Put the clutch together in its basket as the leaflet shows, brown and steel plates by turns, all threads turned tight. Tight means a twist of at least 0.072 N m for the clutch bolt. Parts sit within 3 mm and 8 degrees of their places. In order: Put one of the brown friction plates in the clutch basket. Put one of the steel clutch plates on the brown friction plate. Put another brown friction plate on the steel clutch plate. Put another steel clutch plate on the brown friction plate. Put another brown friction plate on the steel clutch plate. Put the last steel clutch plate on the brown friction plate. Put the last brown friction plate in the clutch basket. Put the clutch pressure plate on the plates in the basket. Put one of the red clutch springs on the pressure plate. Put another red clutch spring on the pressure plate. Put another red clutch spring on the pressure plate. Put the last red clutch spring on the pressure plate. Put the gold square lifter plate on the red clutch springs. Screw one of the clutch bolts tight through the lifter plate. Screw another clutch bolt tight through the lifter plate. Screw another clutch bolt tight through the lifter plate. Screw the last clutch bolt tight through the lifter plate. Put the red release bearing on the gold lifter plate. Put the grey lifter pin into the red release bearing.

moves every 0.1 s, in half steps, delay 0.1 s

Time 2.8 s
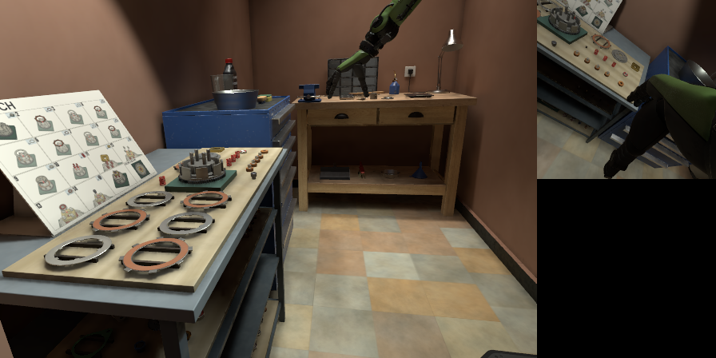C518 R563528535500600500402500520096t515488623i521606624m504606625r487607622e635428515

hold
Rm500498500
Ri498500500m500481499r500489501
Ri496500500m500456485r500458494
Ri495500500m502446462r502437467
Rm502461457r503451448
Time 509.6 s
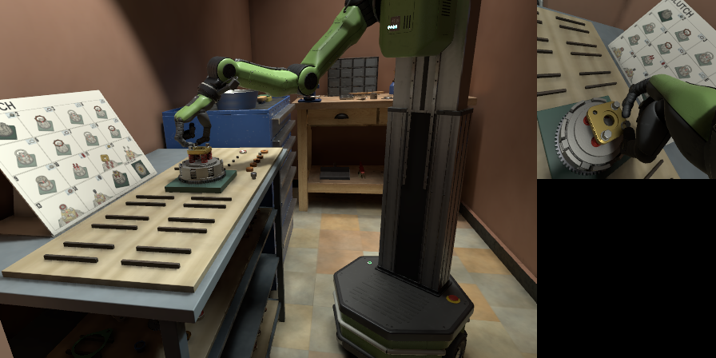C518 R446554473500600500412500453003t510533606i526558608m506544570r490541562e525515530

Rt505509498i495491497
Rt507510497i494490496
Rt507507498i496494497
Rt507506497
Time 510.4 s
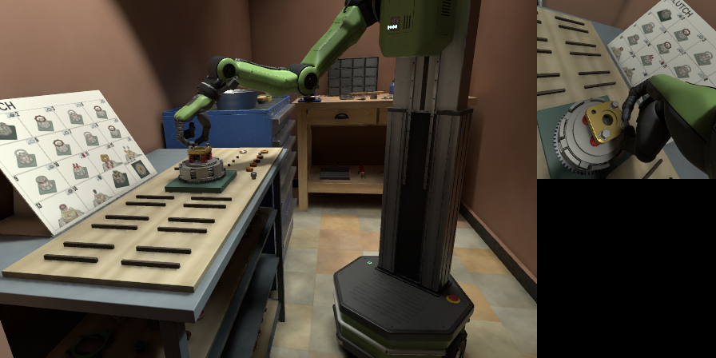C518 R446553473500600500411500453000t512535607i523553608m506544570r490541562e524515530

Rt507508495
Rt507509495
Ri501493496
Rt503499499i500503500
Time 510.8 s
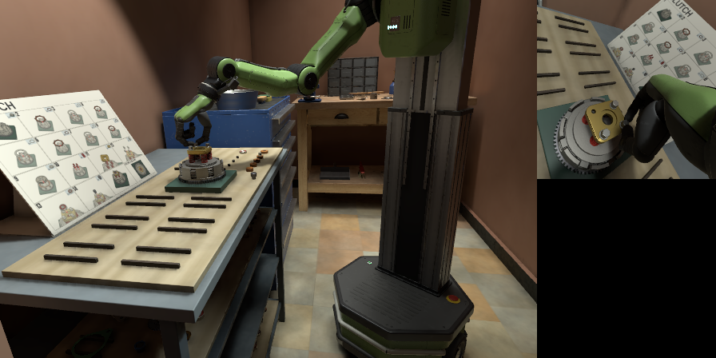C518 R446553473500600500411500454000t515534607i519554608m506544570r490541562e524515530

Rt503498499i499506500
Rt502498499
Rt499499500i503503500
Rt494500500i507499500
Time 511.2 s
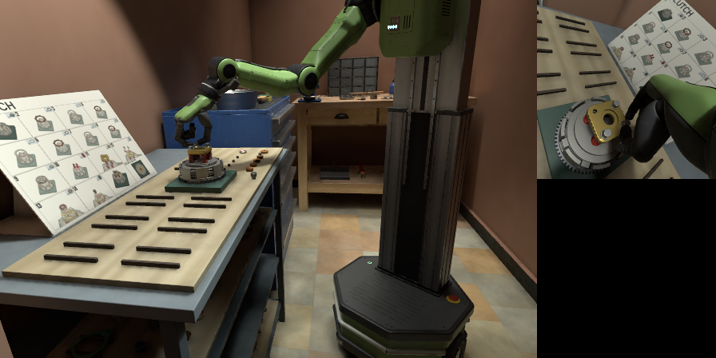C518 R447554473500600500412500453004t518532606i518559608m506544570r490541562e525515530

Rt491502500i509497500
Rt492503500i506496500
Rt497505499i501495499
Rt503507498i496492497
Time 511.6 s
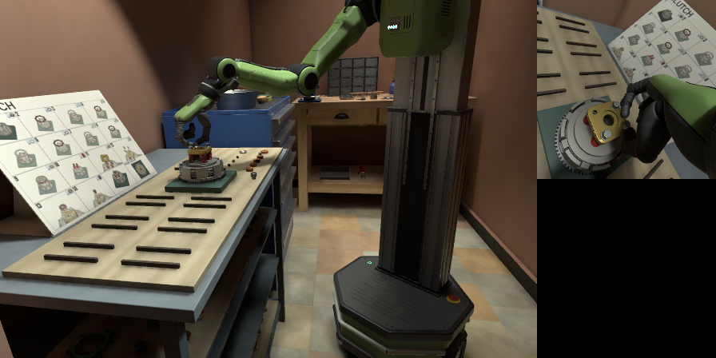C518 R446554473500600500412500453001t508534606i528556608m506544570r490541562e524515530

Rt507509497i494490496
Rt507507498
Rt507506498
Rt507507497
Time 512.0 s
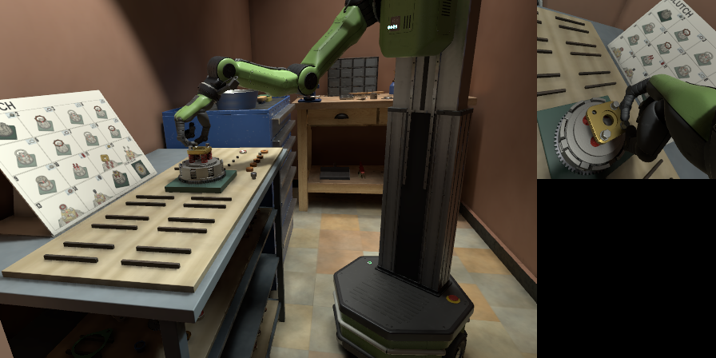C518 R446553473500600500412500453000t510536607i525552608m506544570r490541562e524515530

Rt507507496
Rt507507496i496494495
Rt508508495
hold
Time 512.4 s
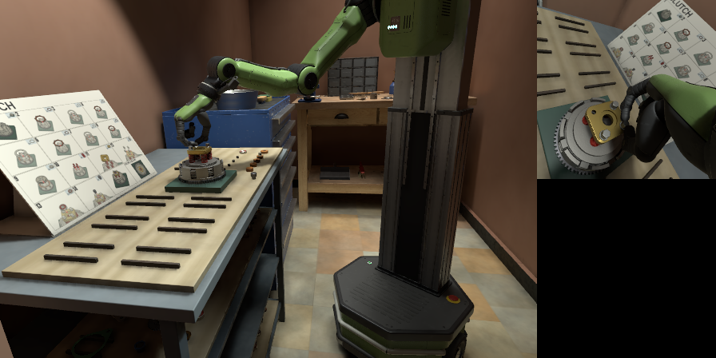C518 R446553473500600500411500453000t512535607i524553608m506544570r490541562e524515530

Rt507509495
Ri500493496
Rt503500500i498501500
Rt503498500i498504500
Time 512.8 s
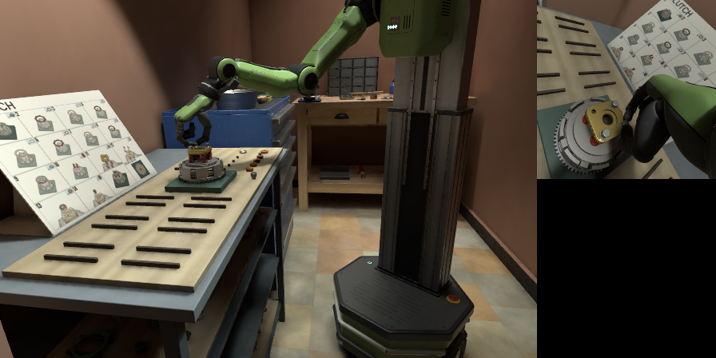C518 R446553473500600500411500453000t516534607i520554608m506544570r490541562e524515530

Rt501498499i498505499
Rt498498499i501504500
Rt494500499i505501500
Rt491501500i508498500
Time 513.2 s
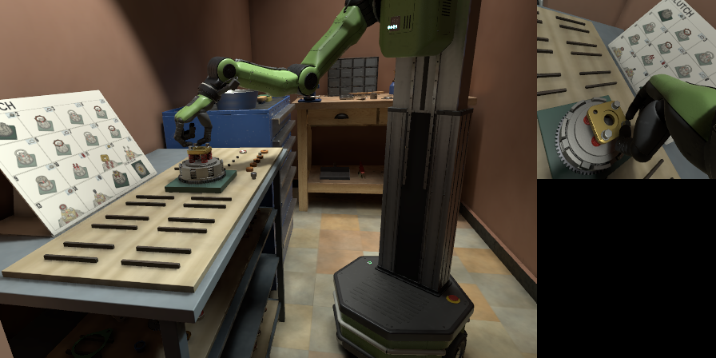C518 R446554473500600500412500453005t518532606i518559608m506544570r490541562e525515530

Rt491502500i507497500
Rt495503500i503496500
Rt502506499i499493498
Rt506510497i495490496
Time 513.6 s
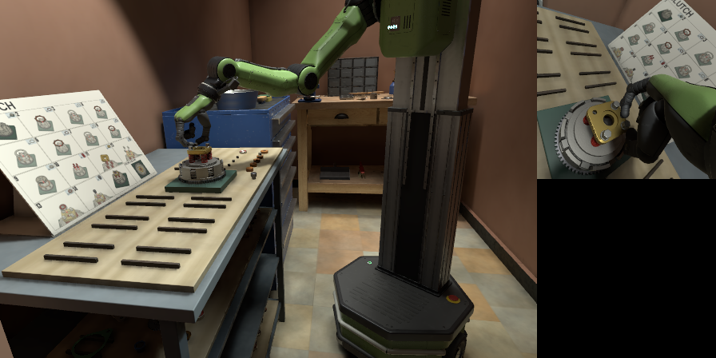C518 R446554473500600500412500453002t508534606i527556608m506544570r490541562e524515530

Rt507510497i495491496
Rt507506498
hold
Rt507506497
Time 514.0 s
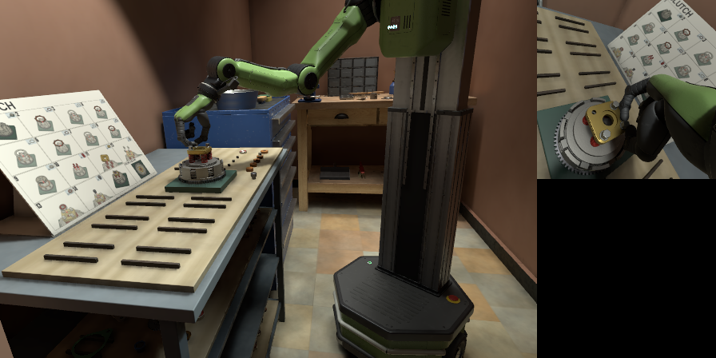C518 R446553473500600500411500453000t510537607i526552608m506544570r490541562e524515530

Rt508506496
Rt508507496i495494495
hold
Rt508508495
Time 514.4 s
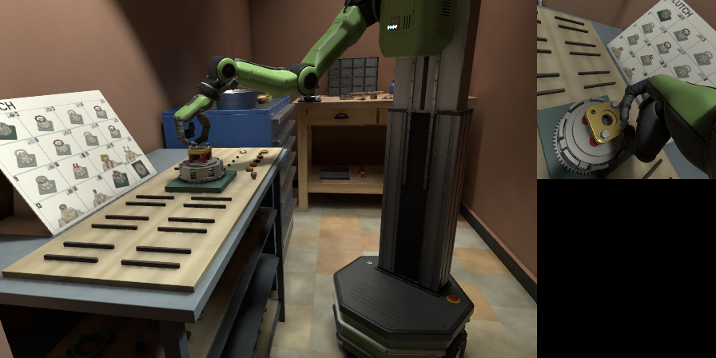C518 R446553473500600500411500454000t512535607i524553608m506544570r490541562e524515530

Ri499493495
hold
Rt502499500i499503500
Rt502498500i499505500
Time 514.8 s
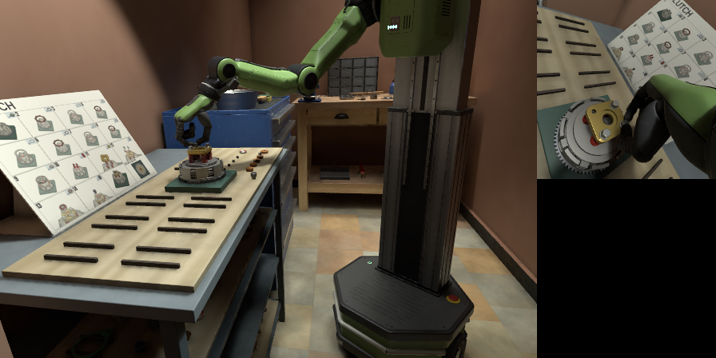C518 R446553473500600500411500453000t517534607i519554608m506544570r490541562e525515530

Rt500498500
Rt496499499i503503500
Rt492500500i507499500
Rt490502500i508497500
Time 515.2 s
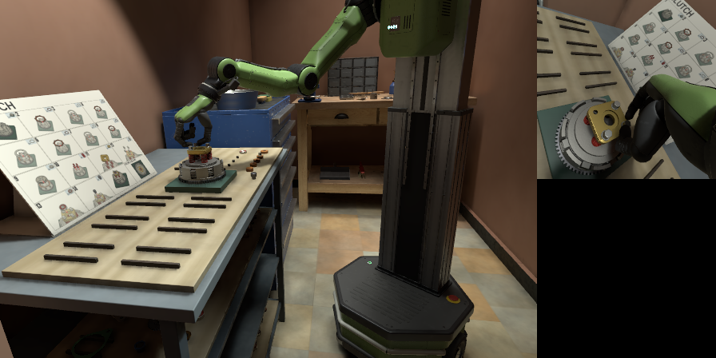C518 R446554472500600500412500453005t517532606i519559608m506544570r490541562e525515530

Rt493503500i505496500
Rt499505499i500494499
Rt505508498i496491497
Rt507510497i494490496
